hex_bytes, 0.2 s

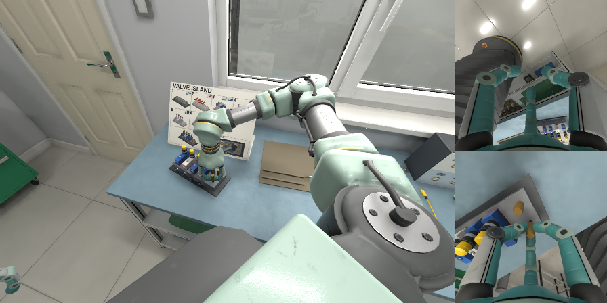R -55 554 404, -1 100 -2, -2 -2 -100, 10, tips 0 -13 146, 11 6 146, -12 6 146. L -453 440 31, 0 100 -1, -93 0 37, 41, tips 0 28 146, 25 -14 147, -25 -15 147. Base. Head -38 46. Camera 1400, 0 72 70, 100 0 0

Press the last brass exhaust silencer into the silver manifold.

7FF805820800800800FFF7F380F7FB8167FC80B800800800800800800800800800B4F800800800800800800800800800800800800800800
